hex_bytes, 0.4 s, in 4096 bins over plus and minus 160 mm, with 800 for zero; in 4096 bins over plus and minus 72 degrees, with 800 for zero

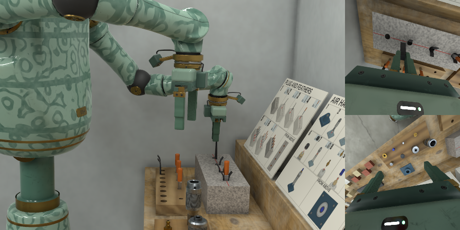R 37 204 1094, 0 100 0, 26 0 97, 110. L 160 362 1630, -1 99 14, 6 14 -99, 12. Base. Camera 548, 0 17 98, 100 -3 0

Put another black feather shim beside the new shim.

8008008008008008000007FB8CE84C7FA80E80DFFF800800800
